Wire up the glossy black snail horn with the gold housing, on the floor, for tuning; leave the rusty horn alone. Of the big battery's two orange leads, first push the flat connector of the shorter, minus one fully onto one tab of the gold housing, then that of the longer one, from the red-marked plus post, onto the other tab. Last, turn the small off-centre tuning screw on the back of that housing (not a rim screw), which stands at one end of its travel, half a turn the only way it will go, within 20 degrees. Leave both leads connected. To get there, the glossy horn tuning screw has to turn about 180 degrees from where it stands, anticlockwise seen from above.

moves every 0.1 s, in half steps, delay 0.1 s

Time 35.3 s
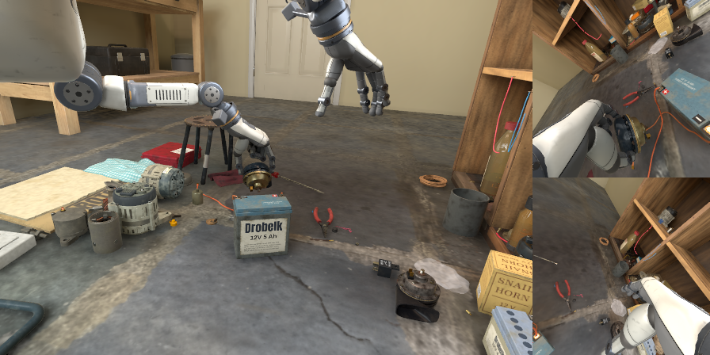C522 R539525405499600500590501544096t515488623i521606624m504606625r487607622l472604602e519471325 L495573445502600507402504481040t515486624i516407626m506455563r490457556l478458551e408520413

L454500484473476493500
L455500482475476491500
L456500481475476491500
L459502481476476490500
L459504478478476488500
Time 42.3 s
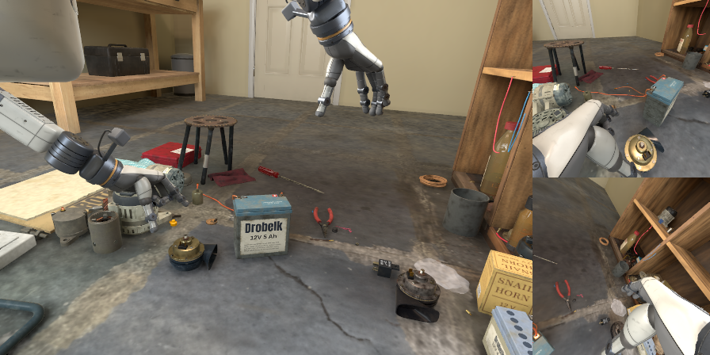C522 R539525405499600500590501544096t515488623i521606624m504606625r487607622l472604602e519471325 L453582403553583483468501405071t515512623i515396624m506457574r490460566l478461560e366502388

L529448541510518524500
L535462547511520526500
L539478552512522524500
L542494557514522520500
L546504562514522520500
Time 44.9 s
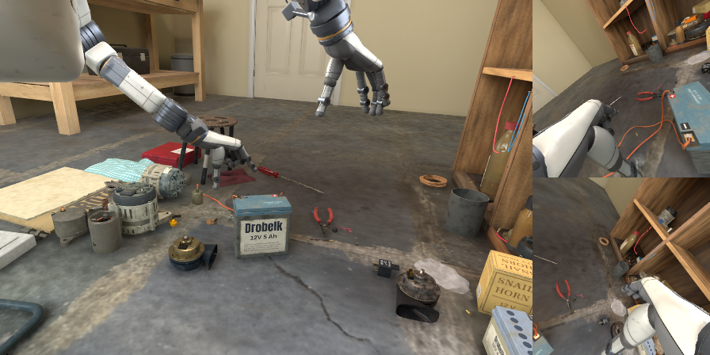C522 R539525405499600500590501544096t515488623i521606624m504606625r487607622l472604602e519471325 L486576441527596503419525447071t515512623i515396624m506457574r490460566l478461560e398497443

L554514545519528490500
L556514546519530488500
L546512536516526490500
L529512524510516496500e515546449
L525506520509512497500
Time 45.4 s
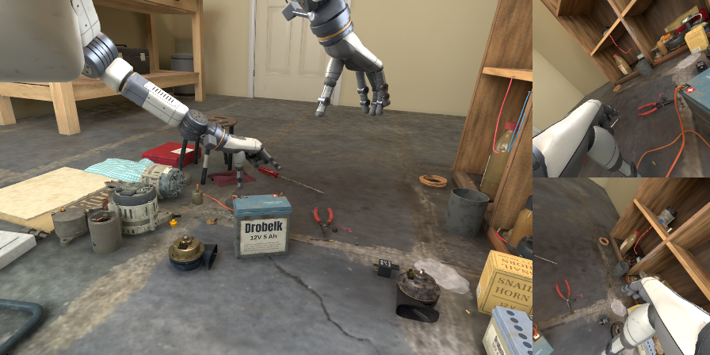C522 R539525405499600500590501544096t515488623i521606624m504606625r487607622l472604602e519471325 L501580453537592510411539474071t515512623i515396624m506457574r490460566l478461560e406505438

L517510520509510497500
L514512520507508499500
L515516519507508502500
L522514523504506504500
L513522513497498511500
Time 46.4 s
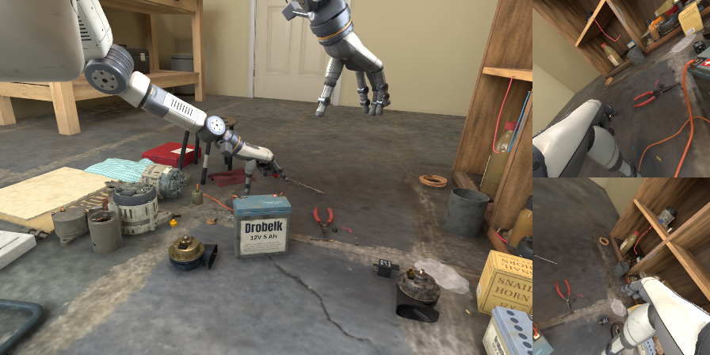C522 R539525405499600500590501544096t515488623i521606624m504606625r487607622l472604602e519471325 L505589459524597509406526477071t515512623i515396624m506457574r490460566l478461560e419512429

L493514496491488514500
L487522498490482521500
L484526498488478525500
L482530495488478528500
L485528496488480528500
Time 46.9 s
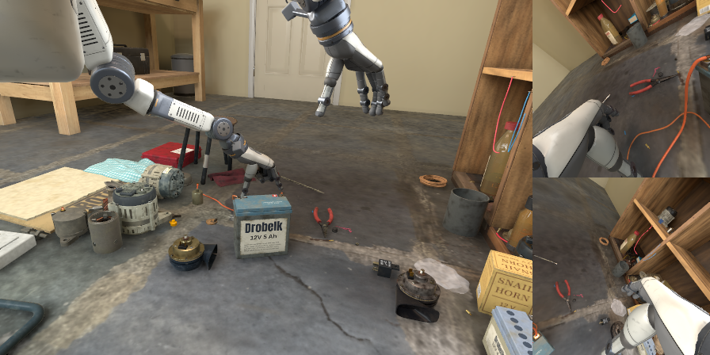C522 R539525405499600500590501544096t515488623i521606624m504606625r487607622l472604602e519471325 L502594457506600502408506461071t515512623i515396624m506457574r490460566l478461560e423516421

L487528496487480527500
L489522497490482521500
hold
hold
hold
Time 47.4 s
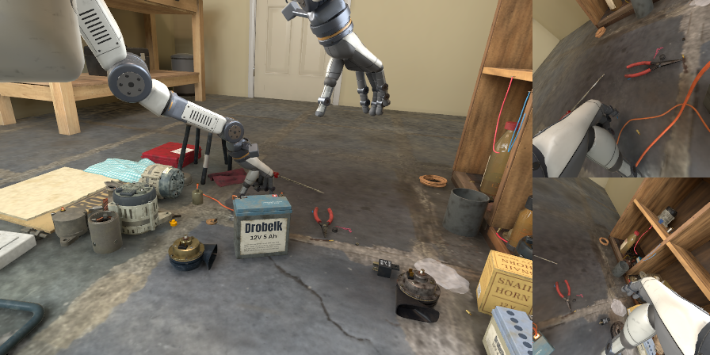C522 R539525405499600500590501544096t515488623i521606624m504606625r487607622l472604602e519471325 L499600456489599493415487449071t515512623i515396624m506457574r490460566l478461560e432515419

L497510497
L496518493
L497520491
L497520491
L496520490
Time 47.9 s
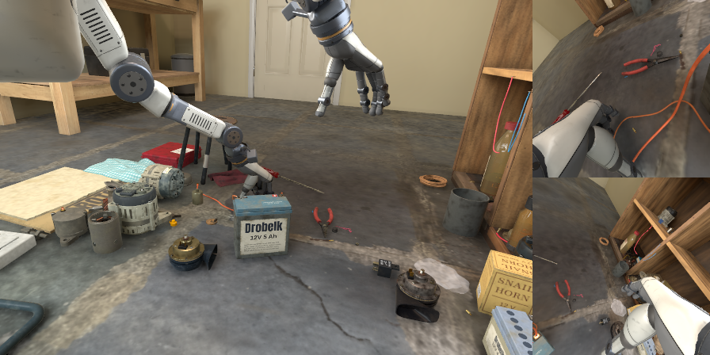C522 R539525405499600500590501544096t515488623i521606624m504606625r487607622l472604602e519471325 L498603454489599493415487449071t515512623i515396624m506457574r490460566l478461560e433515418

L497518491
L499510496
hold
hold
L486500494
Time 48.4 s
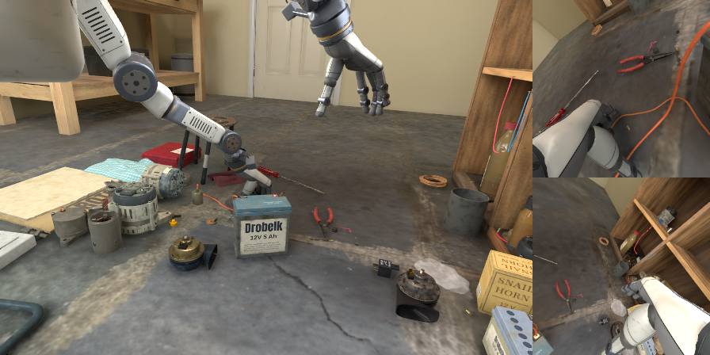C522 R539525405499600500590501544096t515488623i521606624m504606625r487607622l472604602e519471325 L497606453489599493415487449071t515512623i515396624m506457574r490460566l478461560e435515418

L473500490i501498499
L466500488
L466500488
L465500487i500497499
L466500488i500496499
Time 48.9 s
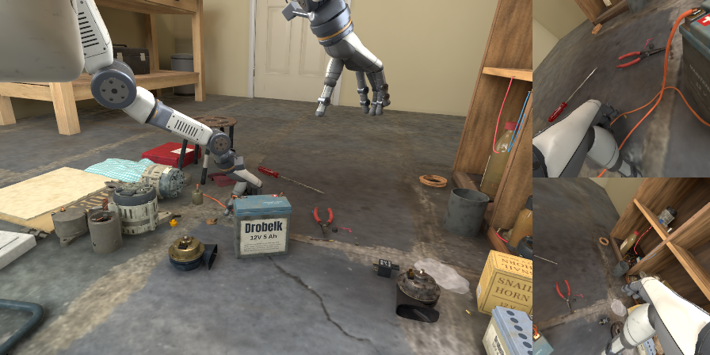C522 R539525405499600500590501544096t515488623i521606624m504606625r487607622l472604602e519471325 L490606450489599493415487449071t515512623i516397625m506457574r490460566l478461560e426518415

L466502488i500496498
L468502487i500499500
L466500485
L469500488
L480500494
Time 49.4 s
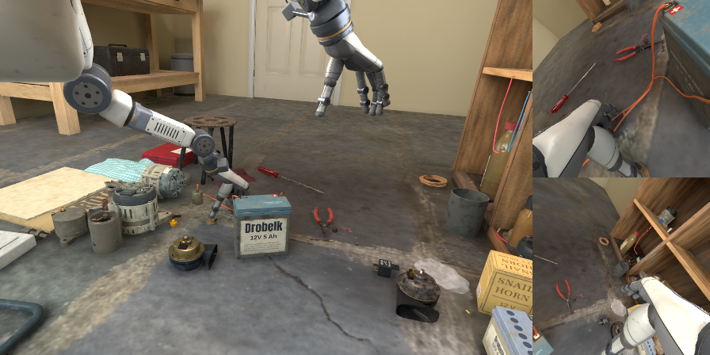C522 R539525405499600500590501544096t515488623i521606624m504606625r487607622l472604602e519471325 L480606447489599493415487449073t515513623i516393623m506457574r490460566l478461560e415520412

hold
hold
hold
hold
hold
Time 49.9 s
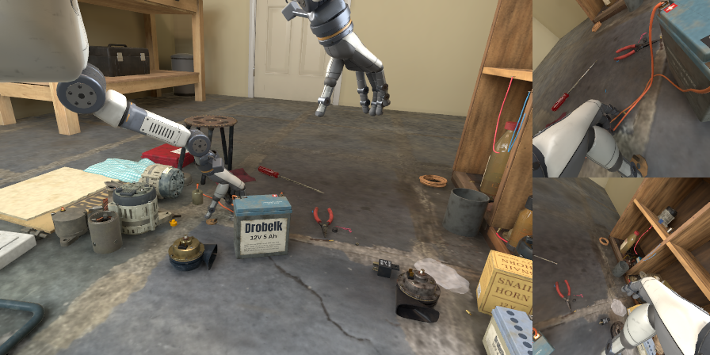C522 R539525405499600500590501544096t515488623i521606624m504606625r487607622l472604602e519471325 L479606446489599493415487449072t515512623i516394623m506457574r490460566l478461560e412520411

hold
hold
hold
hold
hold
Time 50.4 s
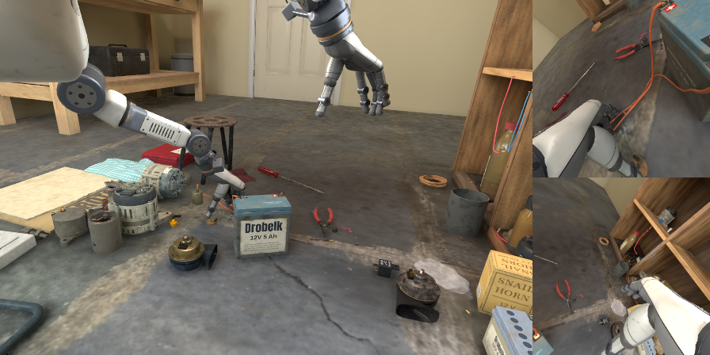C522 R539525405499600500590501544096t515488623i521606624m504606625r487607622l472604602e519471325 L479606446489599493415487449072t515512623i516394623m506457574r490460566l478461560e412520411

hold
hold
hold
L499484499t500498501i499505502
L500468500501500501500t500488502i499518500
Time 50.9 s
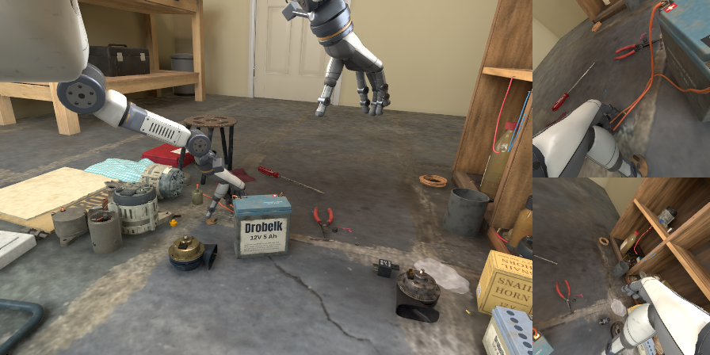C522 R539525405499600500590501544096t515488623i521606624m504606625r487607622l472604602e519471325 L479606446489599493415487449072t515512623i516394623m506457574r490460566l478461560e412520411

L500462508506500503500i500511501
L503468517511502503500t500487501i500511498
L504488527520502506500i501511486
L505506537527502507500i501514483
L505512540531502509500t500499497i501510485
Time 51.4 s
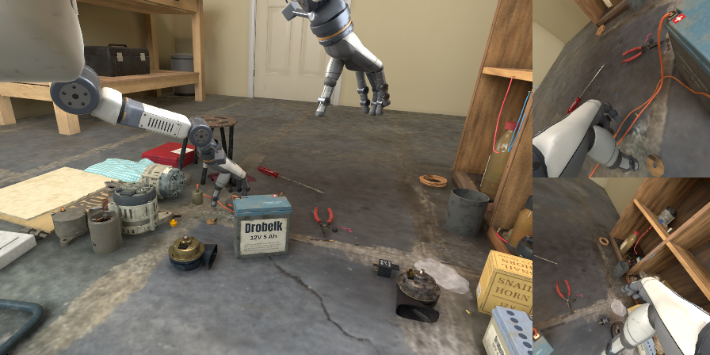C522 R539525405499600500590501544096t515488623i521606624m504606625r487607622l472604602e519471325 L479599451485599505415490448044t515496626i515418618m506457574r490460566l478461560e410521410

L504514541531502509500t500495493i501509494
L504514541531502509500t500490485i501510499e534500498
L505514540531502509500t501489484i501505500e535496505
L505514540531502509500t501490488i501505500e538496508
L504514538528502509500t501490494e542494509
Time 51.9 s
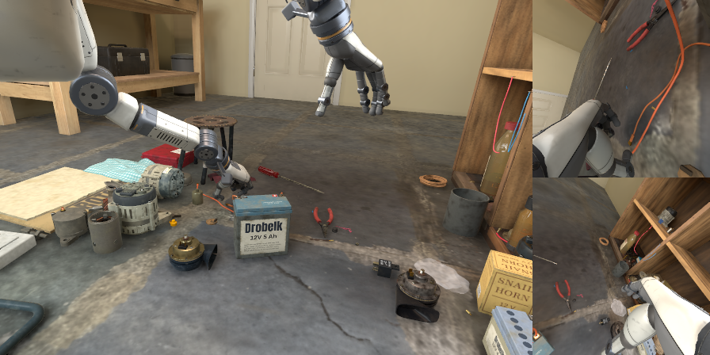C522 R539525405499600500590501544096t515488623i521606624m504606625r487607622l472604602e519471325 L480603464477591533415497448027t516485610i517430608m506457574r490460566l478461560e419521409

L502508523518502505500t501490498i500503500
L501502507t500498499i500502499
Lt500493498i501510496m500500498r500500498l501500498
Lt500498500i500501500m500499500r500500501l501500500
Li500498501m500500501r500500501
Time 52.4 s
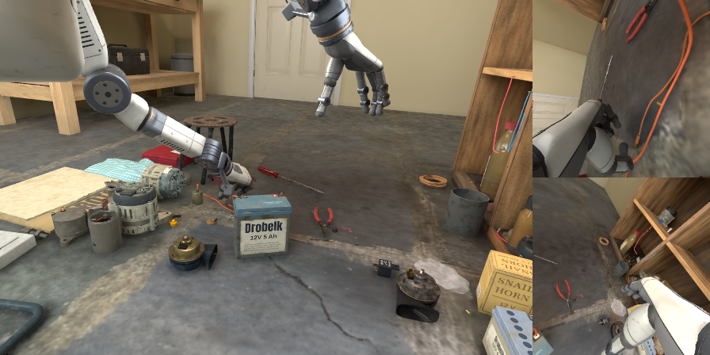C522 R539525405499600500590501544096t515488623i521606624m504606625r487607622l472604602e519471325 L480604468475587543414501449012t516474606i518438606m506457573r490460565l479461559e425520410

L499502501500498500500t501498501i500500502l500500501
L496506499500492500500t501496500i500502501
L494510494499486499500t501495500
L492512494499484499500t500496498i500504498m500500499r500500499
L492514494499484499500t500499500i500501500r500501500
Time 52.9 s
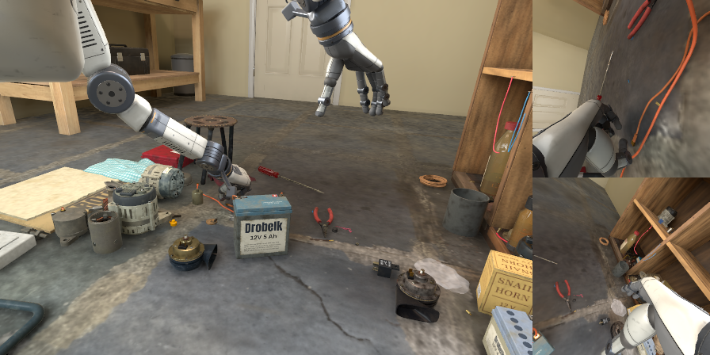C522 R539525405499600500590501544096t515488623i521606624m504606625r487607622l472604602e519471325 L479606468472587541418501443007t518469606i518437608m506457575r490460566l479461560e426520410

L493514496499486499500t500497498i501505498r500500499l500500499
L494512497499490499500t500501501i500499501m500500501r500500501l501500500
L497512497500494500500t500500501l501500500
L501514499l500500501
L500516500499498501500
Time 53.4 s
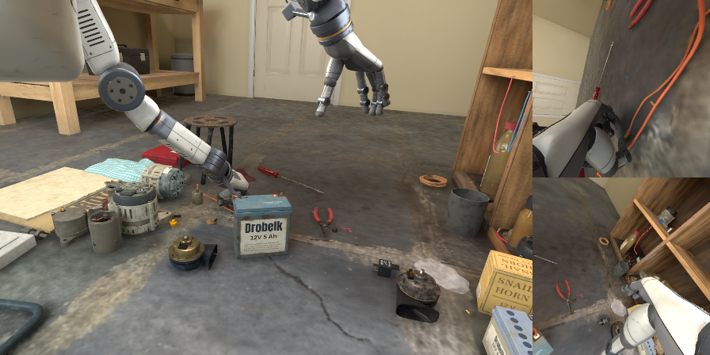C522 R539525405499600500590501544096t515488623i521606624m504606625r487607622l472604602e519471325 L477609466469587537424501435005t518468606i518439608m506457575r490460566l479461559e431519410

L499512501
hold
hold
L499506499
L496510499
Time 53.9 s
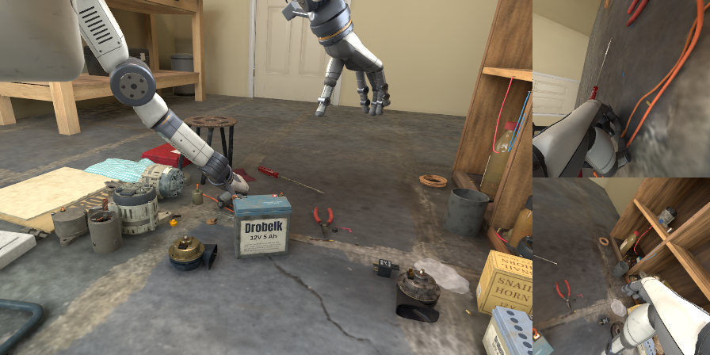C522 R539525405499600500590501544096t515488623i521606624m504606625r487607622l472604602e519471325 L478611467468587537425500434005t517468606i518439607m506457575r490460567l479461560e436516412

Li499498501
L496508496t501501501
Li499497503
Lt502501502
Li499496504
L497504491t502501503
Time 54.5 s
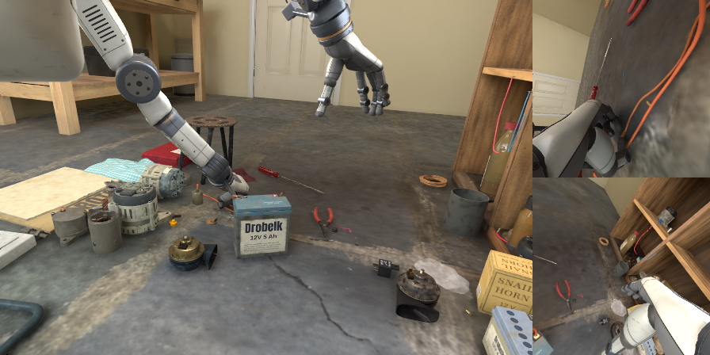C522 R539525405499600500590500544096t515488623i521606624m504606625r487607622l472604602e519471325 L478611467468587537425501434004t517468605i518440606m506457575r490460567l479461560e439515413

R500500500 Li498495504
L497504491t502502503i498495504
Li499494504
L499504493t503503502
Li498494504
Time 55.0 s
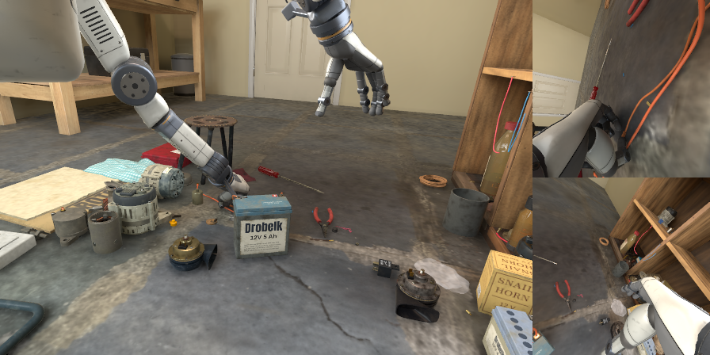C522 R539525405499600500590501544096t515488623i521606624m504606625r487607622l472604602e519471325 L478611467468587537425501434004t517467606i518440607m506457575r490460567l479461560e437516412

hold
Lt502498502i499500503
Lt501496500i500504501
Li501505500
Lt501495499i501506499
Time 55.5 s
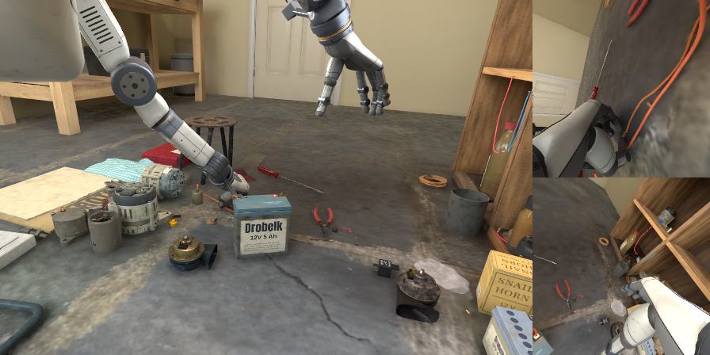C522 R539525405499600500590500544096t515488623i521606624m504606625r487607622l472604602e519471325 L478611467469587537425501434002t517466607i518441609m506457575r490460567l479461560e437516412

Li501506499
hold
Lt500504500i501505500
Li501505500
Lt500500499i500502499m500500499r500500499l500500499
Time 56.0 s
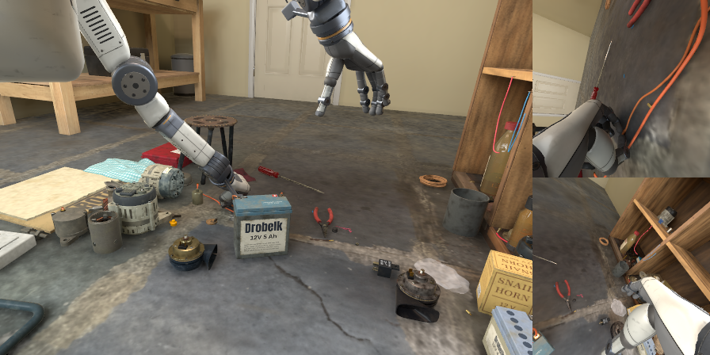C522 R539525405499600500590501544096t515488623i521606624m504606625r487607622l472604602e519471325 L478611467469587537425501434000t518464606i519444608m506457575r490460567l479461560e437516412

Lt500495498i500504497m500500497r500500497l501500497
Lt500494498
Lt500497499m500500497r500500497
Lm500500497r500500497l500500497
Lm500500497r500500497
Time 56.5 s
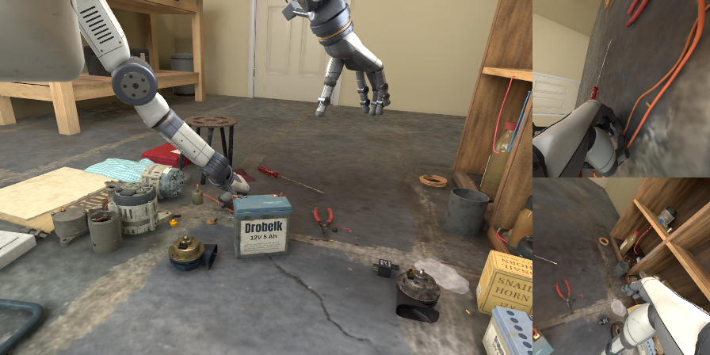C522 R539525405499600500590501544096t515488623i521606624m504606625r487607622l472604602e519471325 L478611467468587537425501434000t517463606i519446607m506457571r490460563l479461557e437516412

Lt501497499m500500497r500500497
Lm500500497r500499498l500499498
hold
Lm500499498r500499499
Lm500499500
Lm500500501r499499501l500500501
Lm500500502
Lr500500501l500500502
Lr500500501
hold
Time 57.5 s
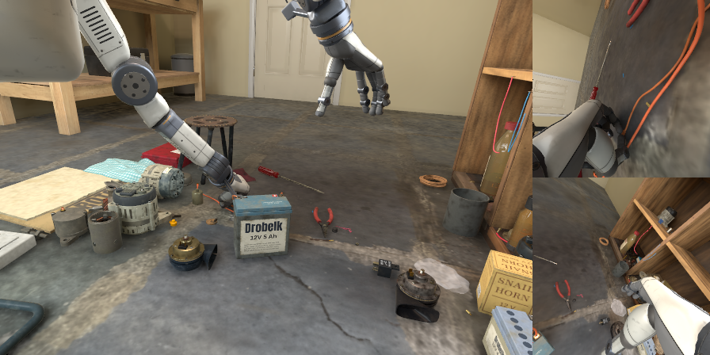C522 R539525405499600500590501544096t515488623i521606624m504606625r487607622l472604602e519471325 L478611467468587537425501434000t517463606i519446607m507456568r490459561l478460555e437516412

hold
L497500494
L497490494
L497482497t501497498m500500501
L499478501t501496498i501504499m500500499r500500499l501500499
L499480501t500496499m500500498r500500497l501499498
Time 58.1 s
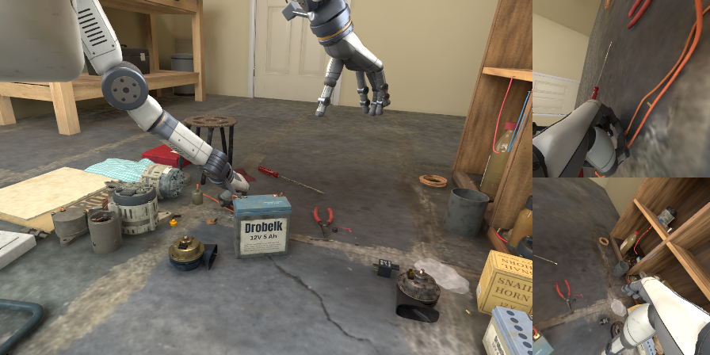C522 R539525405499600500590501544096t515488623i521606624m504606625r487607622l472604602e519471325 L478609466468588537425500434000t518462605i519448606m507456568r490459561l478460556e432518409

L499480501t500496499i500504499m500500497
L500486500t500495498i500505498m500500497r500499497l500499498
Lt501495497i501506497l500499498
Lt501493497i501506497m500499498
Li501507497l500500499
